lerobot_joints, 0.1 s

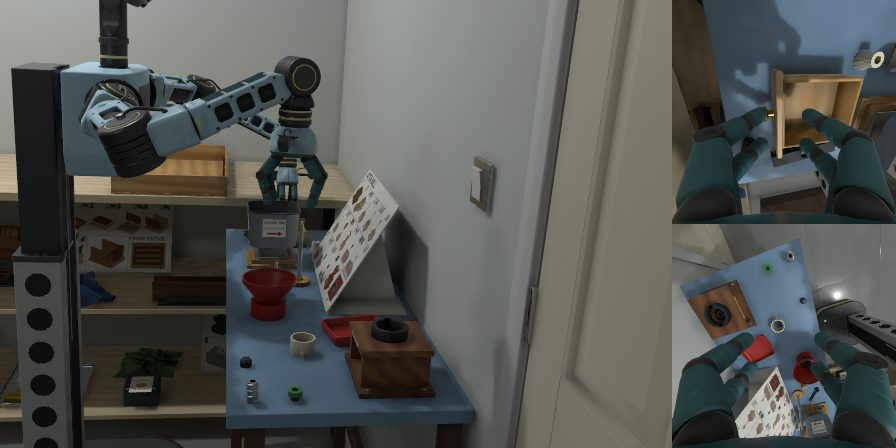R joints 62 78 -39 98 -92 114 35, 423 -449 339, 0 0 -100, -95 31 0, 62, tips 19 -39 131, 19 39 131, -19 38 131, -19 -39 131. L joints 84 62 -111 66 -68 65 -92, 501 435 84, 0 -21 -98, 2 -98 21, 36, tips 19 26 131, 19 -26 131, -19 -26 131, -19 26 131. Torso joints 764. Base. Camera 289 -1747 653, 16 95 -27, 99 -15 6
{"right_j1.pos": 62.5, "right_j2.pos": 78.2, "right_j3.pos": -39.4, "right_j4.pos": 97.6, "right_j5.pos": -92.5, "right_j6.pos": 114.0, "right_j7.pos": 34.6, "right_grip.pos": 55, "right_thumb_x.pos": 18.6, "right_thumb_y.pos": -39.1, "right_thumb_z.pos": 131.2, "right_index_x.pos": 18.6, "right_index_y.pos": 39.0, "right_index_z.pos": 131.1, "right_middle_x.pos": -18.6, "right_middle_y.pos": 38.4, "right_middle_z.pos": 131.3, "right_ring_x.pos": -18.6, "right_ring_y.pos": -38.5, "right_ring_z.pos": 131.3, "left_j1.pos": 83.6, "left_j2.pos": 61.8, "left_j3.pos": -110.6, "left_j4.pos": 65.5, "left_j5.pos": -68.1, "left_j6.pos": 65.0, "left_j7.pos": -92.3, "left_grip.pos": 32, "left_thumb_x.pos": 18.6, "left_thumb_y.pos": 25.9, "left_thumb_z.pos": 130.8, "left_index_x.pos": 18.6, "left_index_y.pos": -25.9, "left_index_z.pos": 131.4, "left_middle_x.pos": -18.6, "left_middle_y.pos": -25.8, "left_middle_z.pos": 131.2, "left_ring_x.pos": -18.6, "left_ring_y.pos": 25.7, "left_ring_z.pos": 131.0, "t1.pos": 764.3, "forward.pos": 0.0, "left.pos": 0.0, "turn_left.pos": 0.0}

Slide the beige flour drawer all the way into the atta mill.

{"right_j1.pos": 62.4, "right_j2.pos": 78.2, "right_j3.pos": -39.4, "right_j4.pos": 97.7, "right_j5.pos": -92.5, "right_j6.pos": 113.9, "right_j7.pos": 34.7, "right_grip.pos": 55, "right_thumb_x.pos": 18.6, "right_thumb_y.pos": -38.5, "right_thumb_z.pos": 131.2, "right_index_x.pos": 18.6, "right_index_y.pos": 38.1, "right_index_z.pos": 131.1, "right_middle_x.pos": -18.6, "right_middle_y.pos": 38.8, "right_middle_z.pos": 131.3, "right_ring_x.pos": -18.6, "right_ring_y.pos": -38.9, "right_ring_z.pos": 131.3, "left_j1.pos": 81.3, "left_j2.pos": 59.6, "left_j3.pos": -112.3, "left_j4.pos": 62.7, "left_j5.pos": -65.9, "left_j6.pos": 61.9, "left_j7.pos": -94.3, "left_grip.pos": 33, "left_thumb_x.pos": 18.6, "left_thumb_y.pos": 26.1, "left_thumb_z.pos": 130.7, "left_index_x.pos": 18.6, "left_index_y.pos": -26.0, "left_index_z.pos": 131.3, "left_middle_x.pos": -18.6, "left_middle_y.pos": -25.9, "left_middle_z.pos": 131.1, "left_ring_x.pos": -18.6, "left_ring_y.pos": 25.8, "left_ring_z.pos": 130.9, "t1.pos": 764.7, "forward.pos": -0.1, "left.pos": 0.1, "turn_left.pos": 0.0}
